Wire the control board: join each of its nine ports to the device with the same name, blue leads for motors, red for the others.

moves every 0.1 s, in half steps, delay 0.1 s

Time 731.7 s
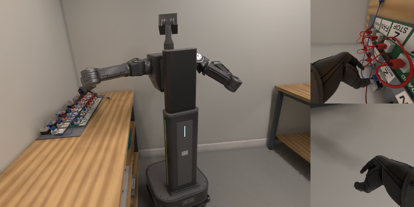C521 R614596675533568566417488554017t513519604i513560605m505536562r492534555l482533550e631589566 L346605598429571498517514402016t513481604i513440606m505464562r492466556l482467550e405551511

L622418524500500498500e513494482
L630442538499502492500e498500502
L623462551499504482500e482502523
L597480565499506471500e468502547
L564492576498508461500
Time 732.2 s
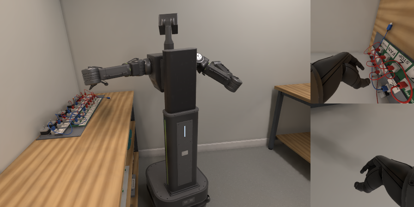C521 R614596675533568566417488554017t513519604i513560605m505536562r492534555l482533550e631589566 L371589605433574498517513402016t513481604i513440606m505464562r492466556l482467550e406549510

L541500580499510455500
L529502582500512451500
L525502581500512451500
L525502581500510451500
L525502581500510453500
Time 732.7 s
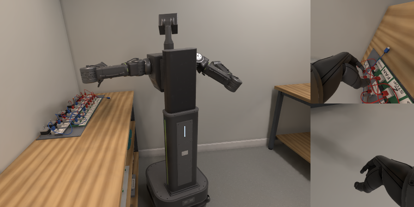C521 R614596675533568566417488554017t513519604i513560605m505536562r492534555l482533550e631589566 L380590619455590501513507401016t513481604i513440606m505464562r492466556l482467550e399549521

L525504581498510453500
L525504581500510453500
L525504581500510451500
L523506579500510451500
L523506579500510451500
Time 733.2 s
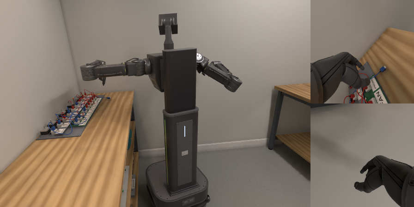C521 R614596675533568566417488554017t513519604i513560605m505536562r492534555l482533550e631589566 L385591635487599501508503400016t513481604i513440606m505464562r492466556l482467550e394548537

L523506579500510453500
L525504581500510453500
L525506581500510453500
L525506579500510453500e504506598
L525508579500510453500
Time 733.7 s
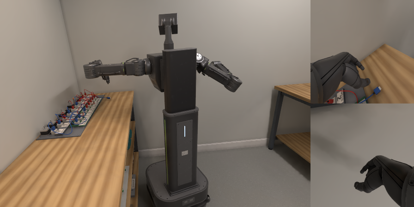C521 R614596675533568566417488554017t513519604i513560605m505536562r492534555l482533550e631589566 L391592652520598500501499400016t513481604i513440606m505464562r492466556l482467550e393549555

L525506579502510454500
L524506575501510456500
L521506568501508460500
L519506558500506465500
L515506545501504472500
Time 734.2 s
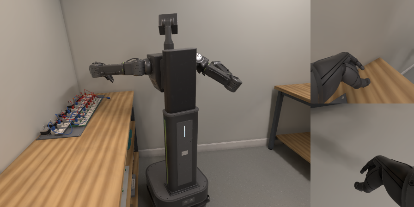C521 R614596675533568566417488554017t513519604i513560605m505536562r492534555l482533550e631589566 L397594667549587497494500400016t513481604i513440606m505464562r492466556l482467550e396553576

L512504528
L506502513501502492500
hold
L500498498
L500498498500500500500
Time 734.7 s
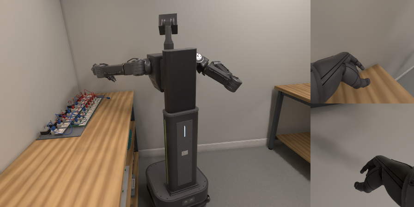C521 R614596675533568566417488554017t513519604i513560605m505536562r492534555l482533550e631589566 L399594673560580495492501400016t513481604i513440606m505464562r492466556l482467550e400556585

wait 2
B500499505
B502496518
B504492537
B505489553
B506487562
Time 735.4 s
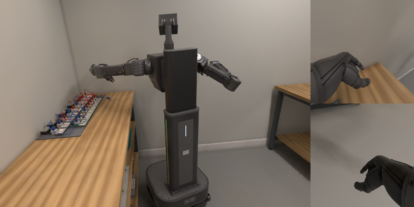C521 R609595680529568567414488550017t513519604i513560605m505536562r492534555l482533550e631589572 L394594668560580498496501400016t513481604i513440606m505464562r492466556l482467550e400556581

B506487562
B505488554
B504492539
B502496520
hold
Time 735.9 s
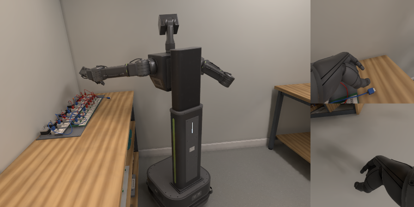C521 R587596699516568572406488532017t513519604i513560605m505536562r492534555l482533550e630589597 L379594645559580510516500401016t513481604i513440606m505464562r492466556l482467550e402556561

hold
hold
hold
hold
L500534500
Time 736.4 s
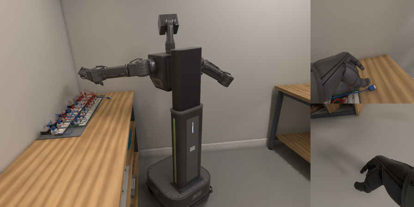C521 R586596700515568572406488531017t513519604i513560605m505536562r492534555l482533550e630589598 L378594644559580510517501401016t513481604i513440606m505464562r492466556l482467550e402556560

L498568500
L498598500
L496606501500498500500
L498596502
L498578500
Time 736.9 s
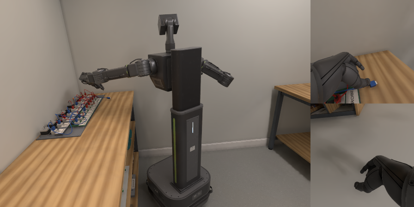C521 R586596700515568572406488531017t513519604i513560605m505536562r492534555l482533550e630589598 L378607645559580510517500401016t513481604i513440606m505464562r492466556l482467550e403562563

L500550500
L500528500
hold
hold
hold
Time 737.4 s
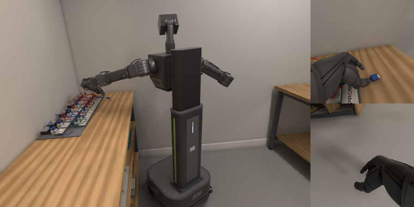C521 R586596700515568572406488531017t513519604i513560605m505536562r492534555l482533550e630589598 L377617645559580511517501402016t513481604i513440606m505464562r492466556l482467550e406567568

hold
hold
hold
L501498496
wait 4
L518518501498502500500
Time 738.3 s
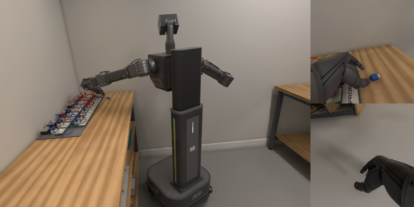C521 R586596700515568572406488531017t513519604i513560605m505536562r492534555l482533550e630589598 L377618645559580511517500402016t513481604i513440606m505464562r492466556l482467550e406567567

L534538504
L542550505498504498500
L538544504e503516492
L528530503
L516516501
